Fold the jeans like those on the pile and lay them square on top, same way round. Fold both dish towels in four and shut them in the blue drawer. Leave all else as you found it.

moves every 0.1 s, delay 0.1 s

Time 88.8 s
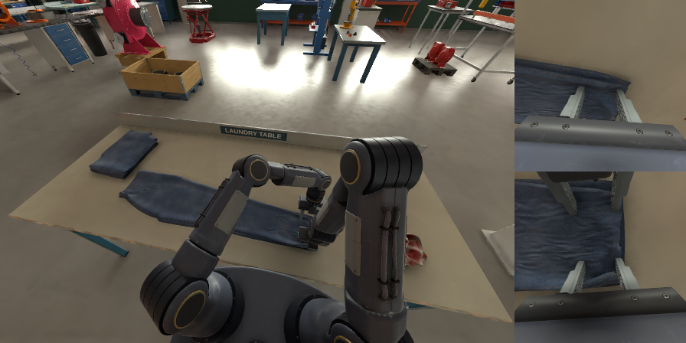C549 R554687318504598520598500481049e551551302 L558687340494595469598500480050e496595336 E511549

R500502500500500500490 L499503498500500500490
R500502499500500500497 L499503498500500500490
hold
L499503499500500500490
hold
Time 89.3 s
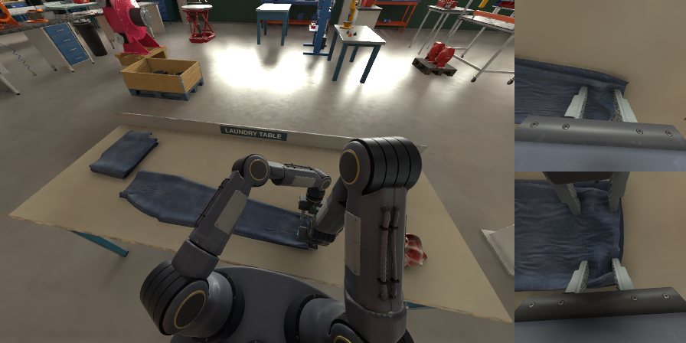C549 R554687318504598520598500481038e551551302 L558687340494595470598500480040e496595336 E511549

hold
hold
R500502499500500500490 L499503498500500500490
R500502499500500500490 L499503498500500500490
R500502499500500500490 L499503498500500500495
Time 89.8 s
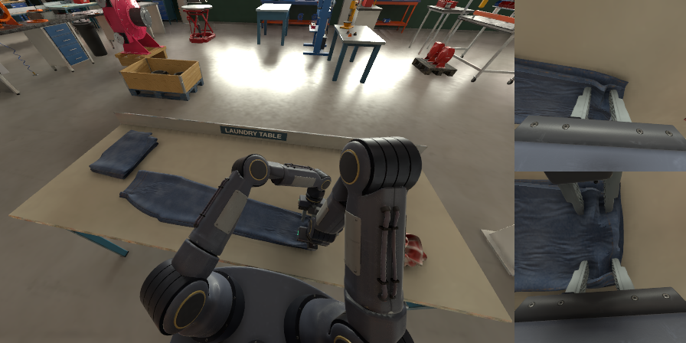C549 R554687318504598520598500481029e551551302 L558687340495595470598499481029e495594336 E511549

R500502499500500500495
hold
hold
hold
hold
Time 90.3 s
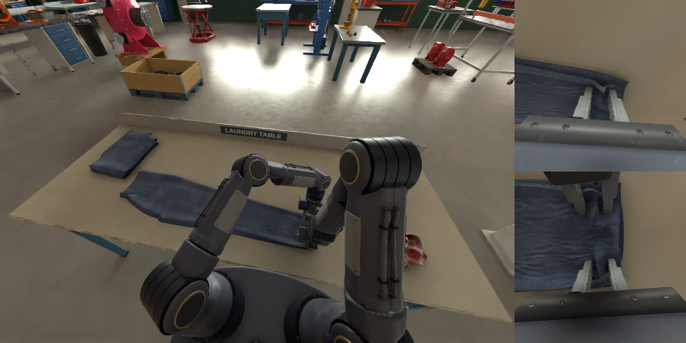C549 R554687318504598520598500481026e551551302 L558687340495595470598499481025e495594336 E511549

R500502499500500500490 L499503499500500501490
R500502499500500500490 L499503499500500501490
R500502499500500500494 L499503498500500500490
hold
L498504499500500500494
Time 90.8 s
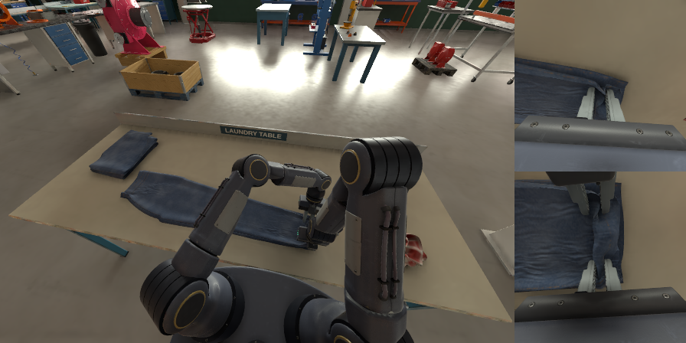C549 R554687319504598520598500481014e551551302 L558687340495595470598499481017e495594336 E511549

hold
L499503499
hold
R500502499500500500493 L499503499500500500493
R500503499500500500493 L499504499500500500493
R500502498500500500493
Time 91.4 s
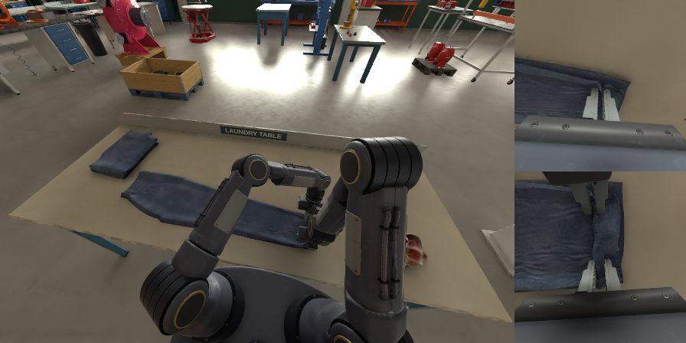C549 R554687319504598521598500481010e551551302 L558687340494595470598500481006e495594336 E511549

R500502498500500500495 L500503498
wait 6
L500503499
hold
R501503499
hold
hold
R500502498
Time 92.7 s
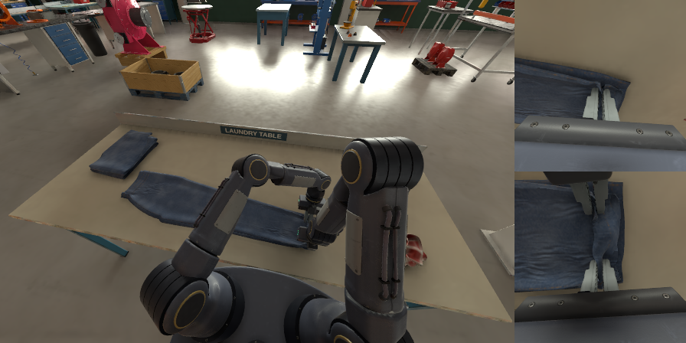C549 R554687319504598521598501481008e552551302 L558687340494595470598500481006e496594336 E511549

L500504498
hold
R501503498 L500503498
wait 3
R501502498
hold
hold
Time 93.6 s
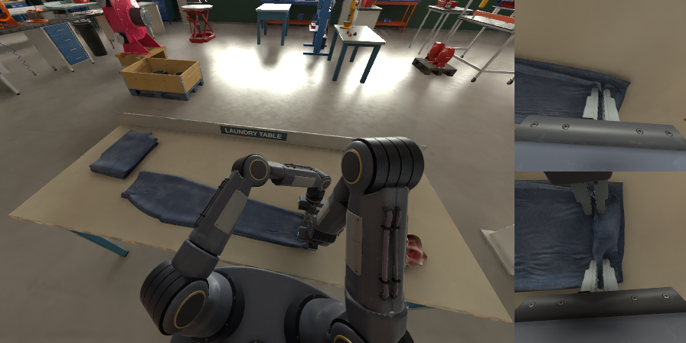C549 R554687319504598521598501481008e552551302 L558687340494595470598500481006e496594336 E511549

hold
hold
hold
R501503499
hold
hold
R501502498
hold
hold
hold
R501503499
hold
R501502498
hold
hold
hold
hold
hold
hold
hold
hold
hold
R501503499
hold
R501502498
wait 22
R499498499499500499500 L499499499
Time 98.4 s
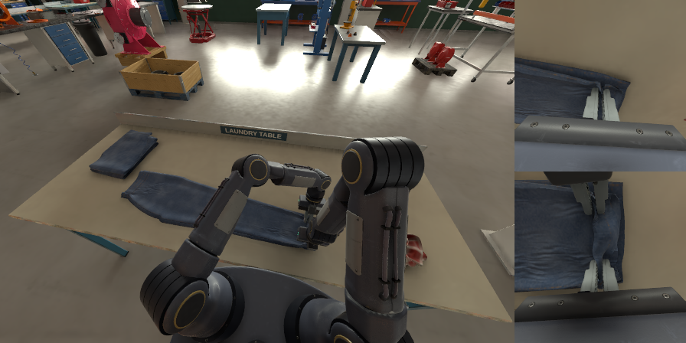C549 R554687319504598521598501481008e552551302 L558687340494595470598500481006e496594336 E511549

R498493499 L497494499
R496486500499500498500 L496487499499501499490
R495481499 L495481500499501498500
R494479500500500498500 L494478500500500498500
R495478500500500498500 L494478500500500498500
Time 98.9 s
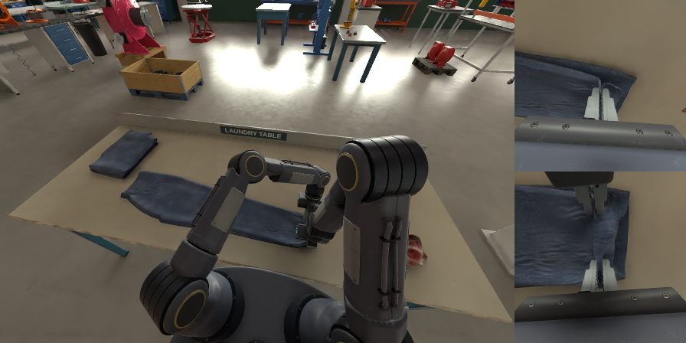C549 R552679319506598520598498481007e544545293 L556680340496595469598498480003e491589336 E511549

R494478500499500497500 L495478500500500498500
R494479500 L495479500
R495484500500500498500 L495483500500500499500
R498488500 L497488500
L498494500
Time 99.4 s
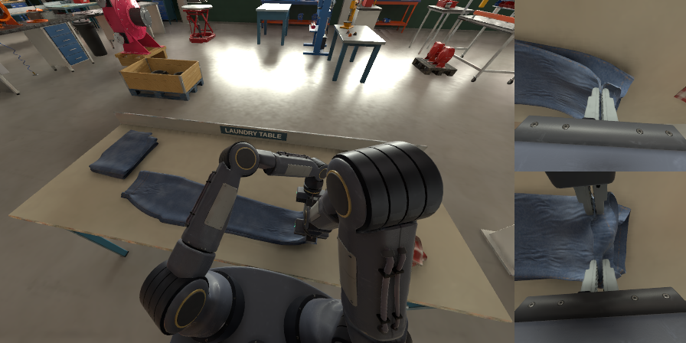C549 R550670319509598519598495481007e536540282 L554671340498595469598495480003e487583336 E511549

hold
R500500499
hold
hold
R502505499501500500500 L502505499501500500500
R504511498503500500500 L504511498502500500500
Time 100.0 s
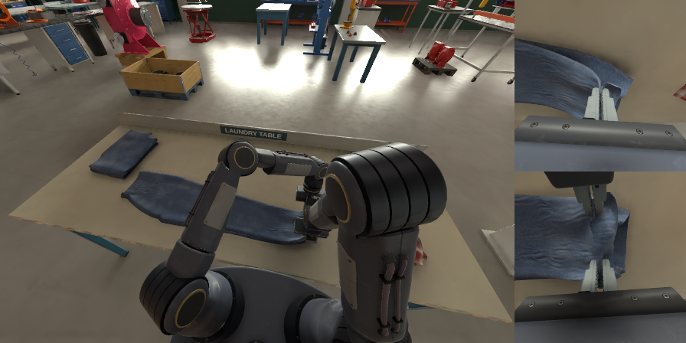C549 R550670319509598519598495481007e536540282 L554670340498595469598495480003e487583336 E511549

R507516498505500500500 L507517498503499500500
R507518498507500500500 L508519498505499501500
R507516497508500501500 L508518498506500501500
R506514497509500501500 L506515498506500501500
R505510497509500500500 L505511498505500500500
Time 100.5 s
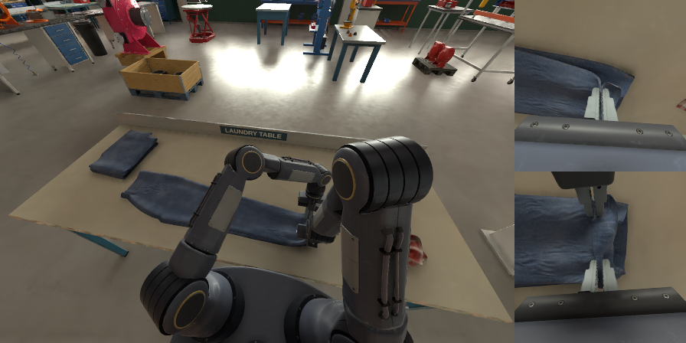C549 R553678319508595530598498480007e546546294 L557679340497597476598498480003e493586334 E511549

R503507497509500500500 L504508498505499500500e505503499
R502504498509500499500 L503505498504499499500
R502502499508500499500 L502502499503500499500
R500500499
L500500499501500500500
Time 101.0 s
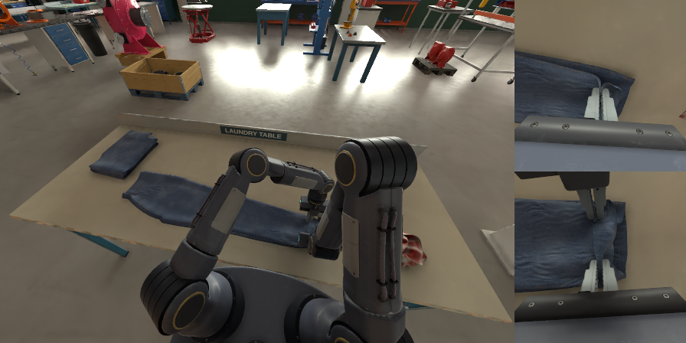C549 R555682318509590543598500480007e549552302 L559683339497598482598499481003e494586334 E511549

hold
hold
R500499499 L501497499501500501540
L503495499502500502540
L505491498504500503540
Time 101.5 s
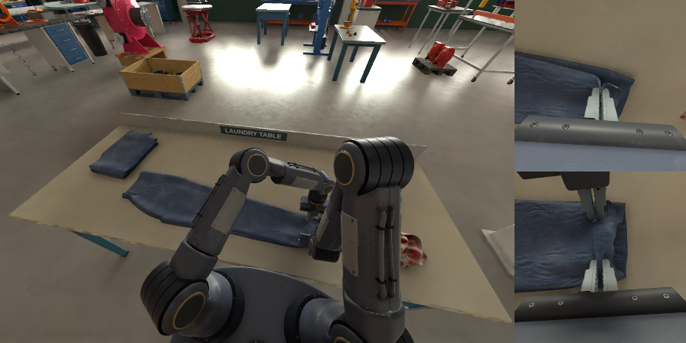C549 R555682318509590543598500480007e548552302 L559682339496598483598501481003e496585333 E511549

L506487498506500505540
L507485497506501505540
L505485497505501505540
L505486498505500505539
L506486497505500505529
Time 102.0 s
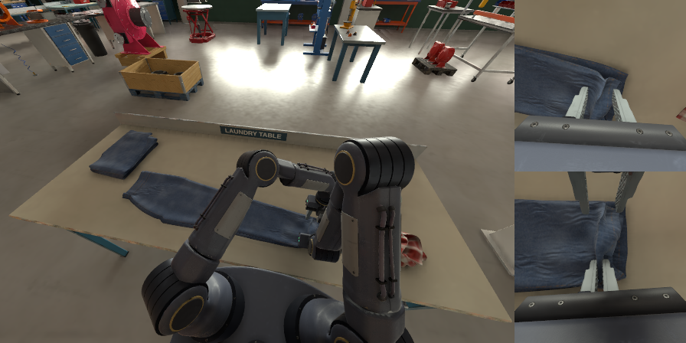C549 R555682318509590543598500480007e548552302 L562676338488599492598510480053e502582327 E511549

L506486495504500505500
L506486496504501505500
L504489497503500504500
L503493497503500503500
hold
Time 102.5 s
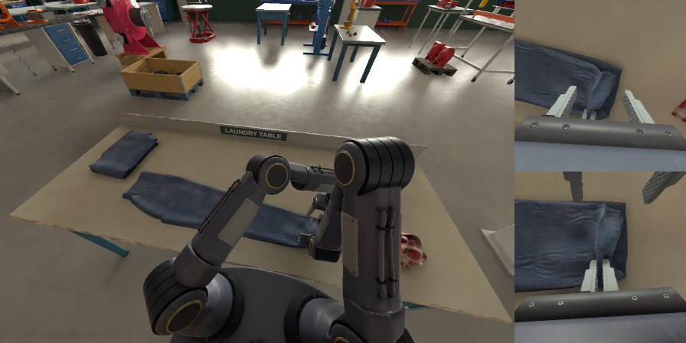C549 R555682318509590543598500480007e548552302 L565670337480598498596519482075e508580321 E511549

L500498498500501501503
L499499499
L499499499500500500500
hold
hold
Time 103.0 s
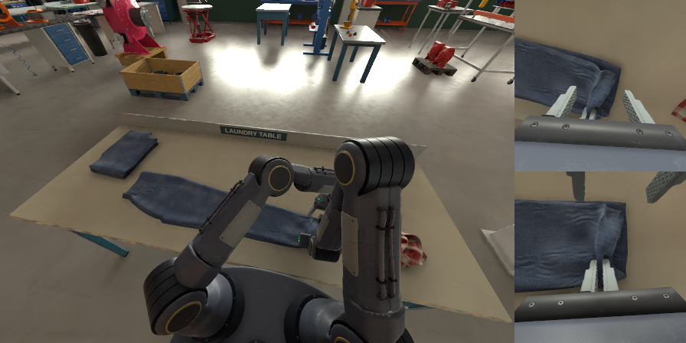C549 R555682318509590543598500480007e548552302 L566669337478598499596521481078e508580321 E511549

hold
L500504500500500499500
L500508500500500498500
L499513500499500497500
L498515500499500496500
L499517500499500496500
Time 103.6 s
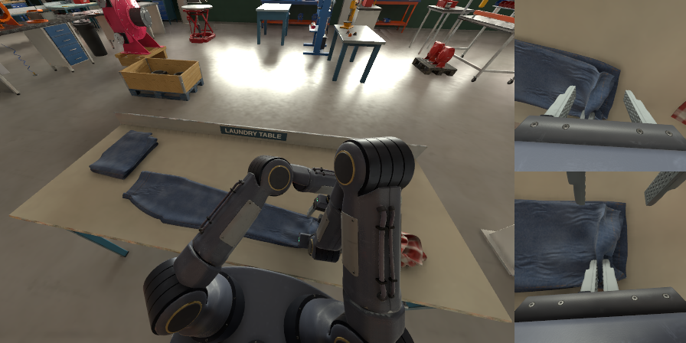C549 R555682318509590543598500480007e548552302 L566673337481598498597518481078e508582323 E511549

L500516500500500496500
L499516500499500496500
L499515500499500496500
L499513500499500497500
L499509499500500498500
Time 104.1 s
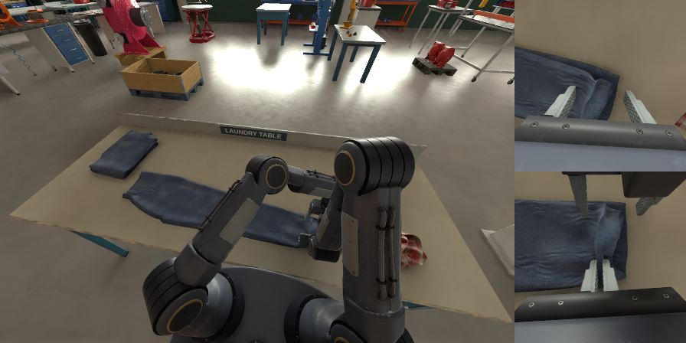C549 R555682318509590543598500480007e548552302 L566682337488599497598511481078e506585325 E511549

hold
L500500499500500499500
L500499500
hold
hold
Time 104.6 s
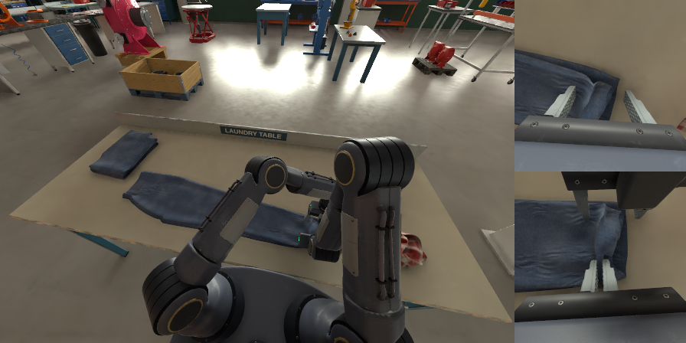C549 R555682318509590543598500480007e548552302 L566684337490599497598509481078e506585326 E511549

L499500499
L499502499
L499503499
L499503499
L499502499
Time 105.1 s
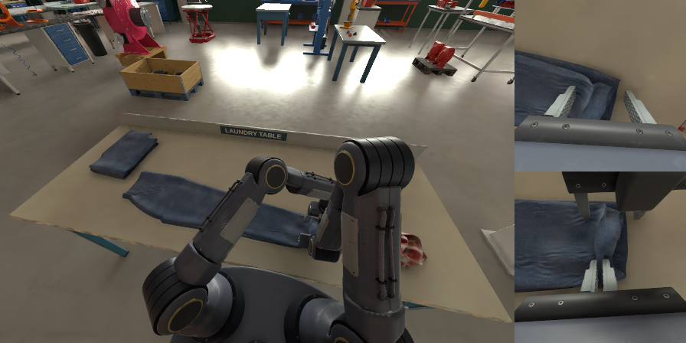C549 R555682318509590543598500480007e548552302 L566685337490599497598509481078e506586326 E511549

L498502499
L498503499
L499503499
L499503499
L499502500500500500489
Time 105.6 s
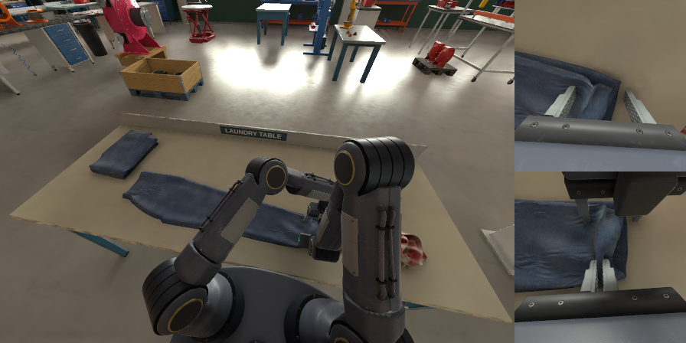C549 R555682318509590543598500480007e548552302 L566687337490599497598509481078e506587326 E511549

L498502500
L497500500501500501483
L496499499
L497499499500500501483
L497500500500500501500
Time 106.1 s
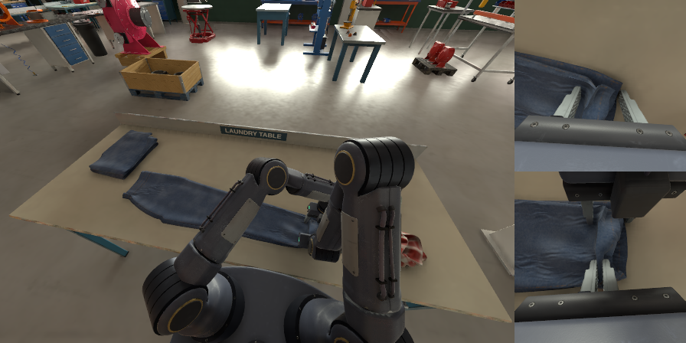C549 R555682318509590543598500480007e548552302 L565687338488599497598511481056e507587326 E511549

L497501500500500501493
L496501500501500501500
L496502499501500502495
L495502500
L495502499500500502494
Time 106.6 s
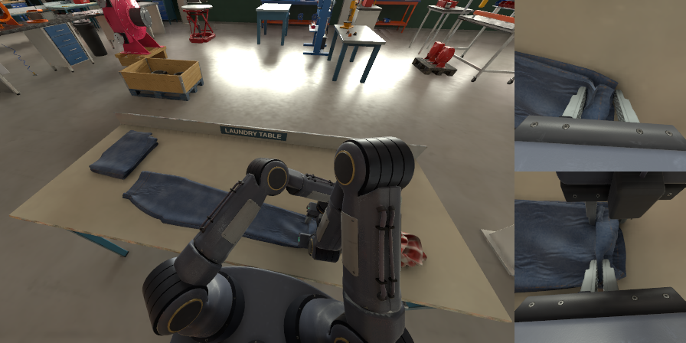C549 R555682318509590543598500480007e548552302 L564688338486599498597513481045e507587325 E511549

L494502500500500503500
L494502500500500504493
L494502500500500504500
L494502500501500504493
L493502500501500505500
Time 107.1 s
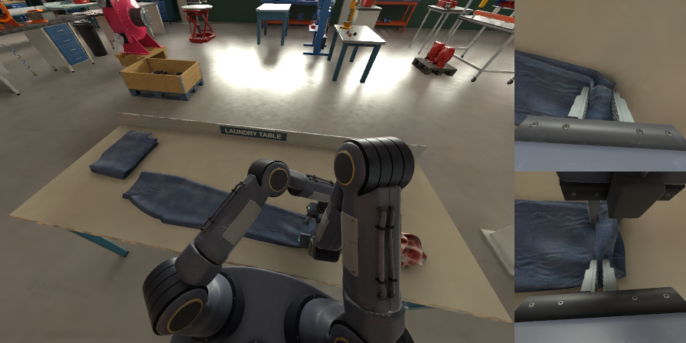C549 R555682318509590543598500480007e548552302 L562688338482598498597517481029e508587325 E511549

L493502500501500505493
L493502500501500506500
L494501501501500507493
L494502501502500509500
L494502500502500509492
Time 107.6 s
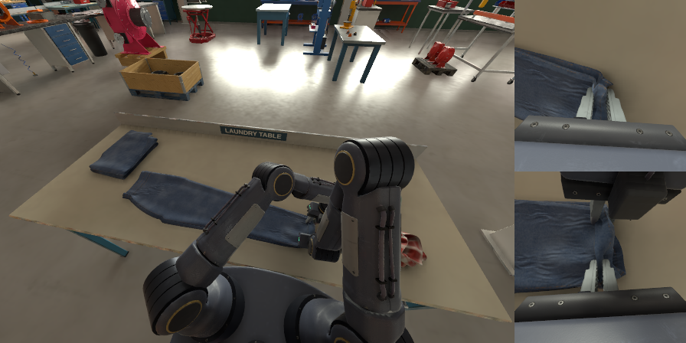C549 R555682318509590543598500480007e548552302 L561687338473596500594527481018e512590322 E511549

L494502500502500509500
L494502500501500508493
L494502500501500506500
L495502500501499502495
L497502500500499500495
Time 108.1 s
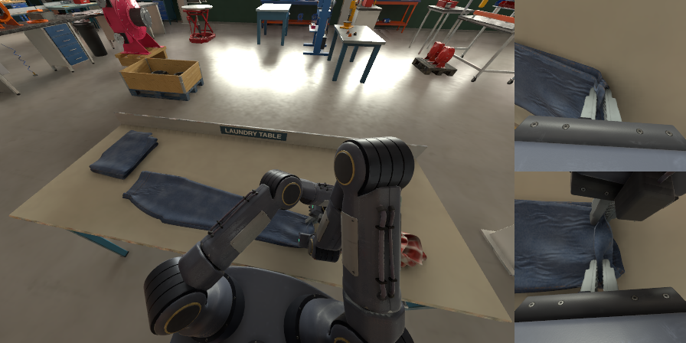C549 R555682318509590544598500480007e548552302 L559687339462593502591537482009e516593319 E511549

L498502500500500500500
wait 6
L499501500
hold
hold
hold
Re489501499
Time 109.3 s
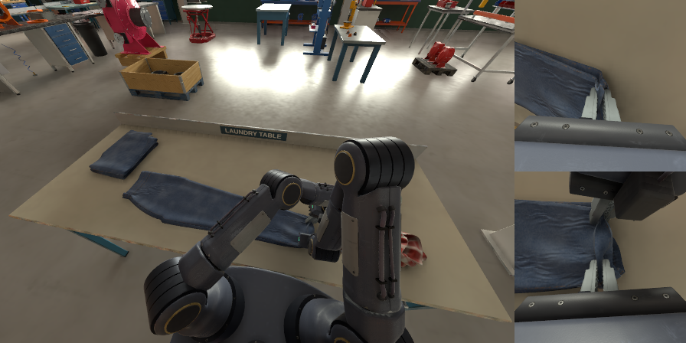C549 R555682318509590543598500480007e548552302 L559687339462593502591538482008e516593319 E511549

Re477502498
Re470503497
Re469504496
R499498499e472503494 L499500500
R498494499500500499500e482496489 L498494500499499498500
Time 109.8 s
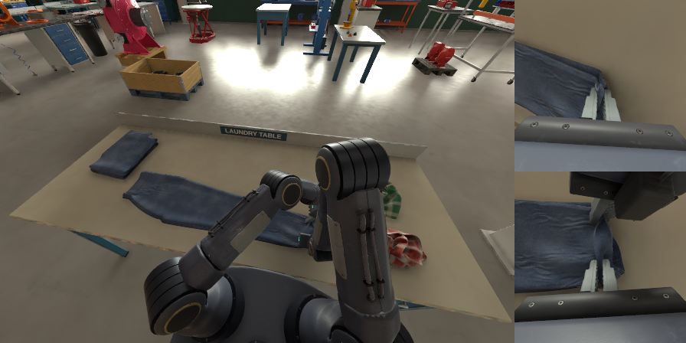C549 R555682318509590543598500481007e535553300 L559687339462593502591538482008e516593319 E511549

R498489500499500499500e493488483 L496487500498499497500
R496483500498500498500e498480474 L494478501497499496500
R493479500497500498500e497477468 L493473500496499495500
R490478500496501498500e495478465 L491470501495499494500
R490479501496501498500e494481466 L489472502495499495500
